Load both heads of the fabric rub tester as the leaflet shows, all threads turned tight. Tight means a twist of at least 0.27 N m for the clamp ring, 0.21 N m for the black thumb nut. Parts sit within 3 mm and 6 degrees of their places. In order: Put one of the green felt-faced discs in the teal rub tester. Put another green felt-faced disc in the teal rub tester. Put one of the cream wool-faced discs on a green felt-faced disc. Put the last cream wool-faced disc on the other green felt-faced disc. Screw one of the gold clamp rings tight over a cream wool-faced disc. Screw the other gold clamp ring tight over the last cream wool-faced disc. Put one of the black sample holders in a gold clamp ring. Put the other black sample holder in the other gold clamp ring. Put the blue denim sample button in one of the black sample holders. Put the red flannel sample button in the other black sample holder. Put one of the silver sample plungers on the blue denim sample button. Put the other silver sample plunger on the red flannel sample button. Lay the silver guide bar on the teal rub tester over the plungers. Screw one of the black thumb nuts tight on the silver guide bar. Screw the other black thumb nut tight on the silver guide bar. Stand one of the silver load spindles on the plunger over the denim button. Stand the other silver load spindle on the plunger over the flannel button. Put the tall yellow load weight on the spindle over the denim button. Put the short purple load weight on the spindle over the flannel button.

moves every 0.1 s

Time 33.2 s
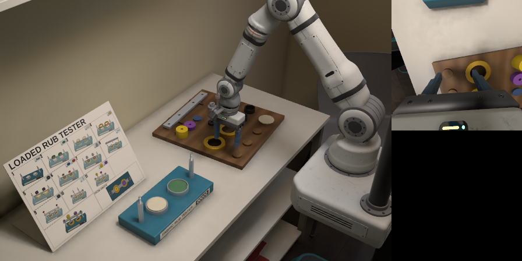C535 R531778627500600499419500559073e567637605

R535499545
R535499545
R536499545
R536499545
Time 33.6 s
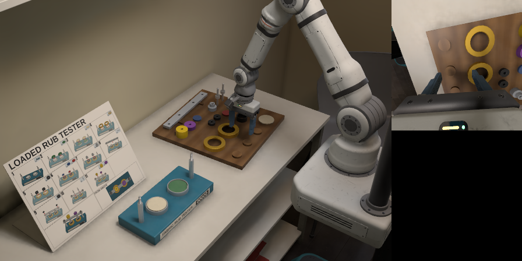C535 R546778646499600499419500559073e576637616

R535499545
R535499545
R535499544
R535500544
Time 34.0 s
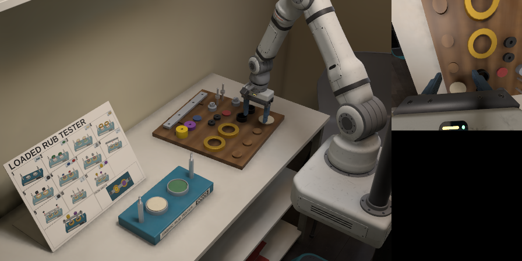C535 R560777664499600499419500558073e585638626

R533505542
R529511536
R518518523
R508521510
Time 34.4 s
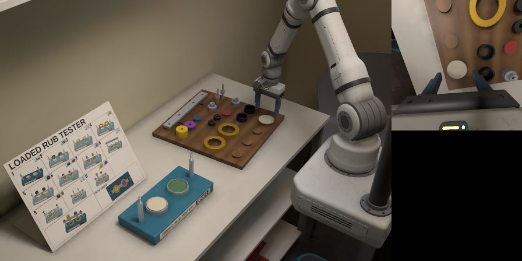C535 R571782679499600499419500559073e592644636

R501514502
R500505499
R500500499
hold
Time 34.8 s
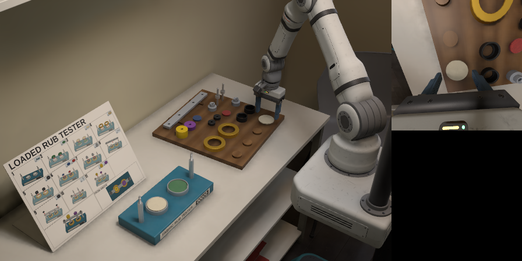C535 R572785679500600500419500558073e591646638

hold
R500507500
R500513499
R499514499
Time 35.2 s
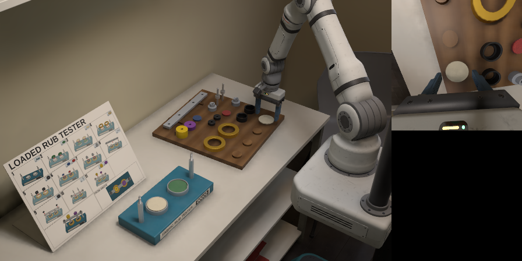C535 R572787679500600500419500558073e590648639

R499510500
R500505500
R501503500
hold
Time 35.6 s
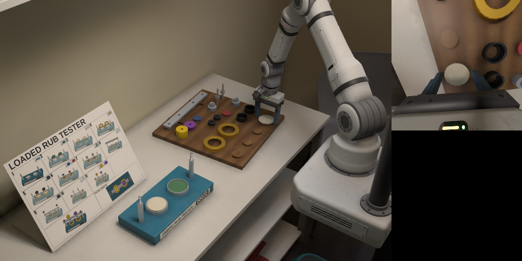C535 R572791679500600500419500559073e590650641

R500500499500500500478
hold
hold
hold
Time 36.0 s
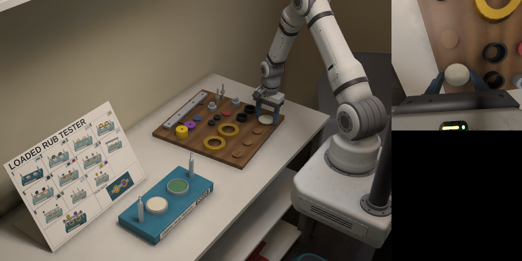C535 R572791679500600500419500559061e589650641

hold
hold
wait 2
R500491500
R498481498
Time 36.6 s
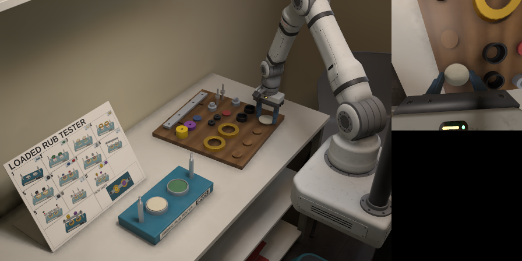C535 R571790679500600500419500559060e590649640

R490476487
R479477474
R470480463
R466483457
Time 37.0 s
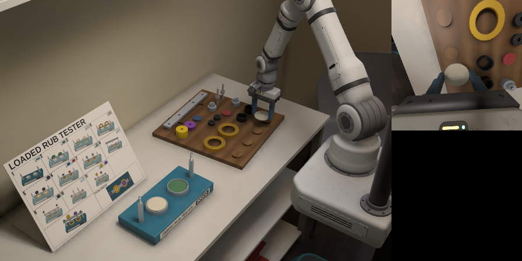C535 R564781670500600500419500559060e587641630

R464486455
R464487455
R464487455
R464486455
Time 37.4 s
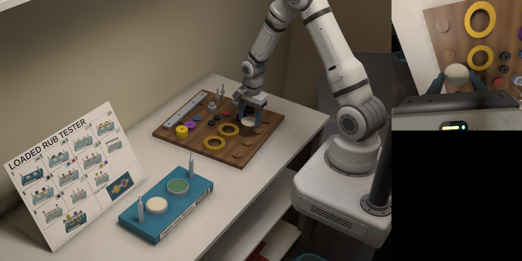C535 R550775651500600500419500559060e579635617

R464486455
R464486455
R465487455
R464486456
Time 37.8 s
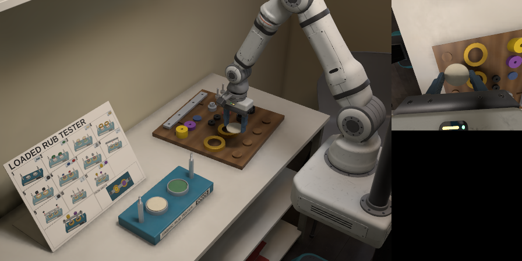C535 R535770633500600500419500559060e574632604

R464486456
R464486455
R464487455
R464486456
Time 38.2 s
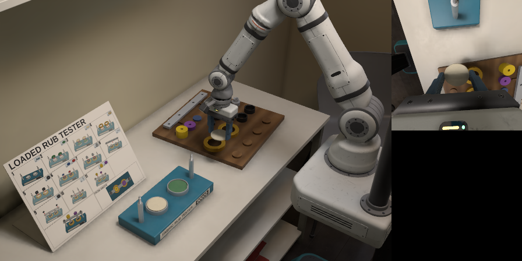C535 R521764614500600500419500559060e570630592

R464487456
R464486455
R464487455
R464487455
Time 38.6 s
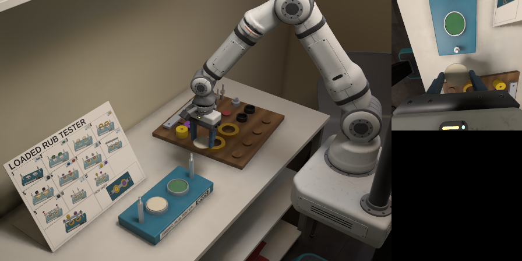C535 R506758595500600500419500558060e565630582

R464488456
R465492456
R469508460
R474527467
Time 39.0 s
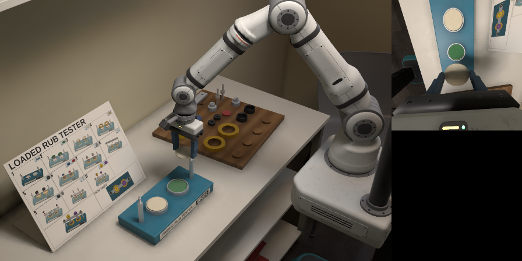C535 R492756578500600500419500558060e559634573

R484543481
R493549493
R500543499
R501531500
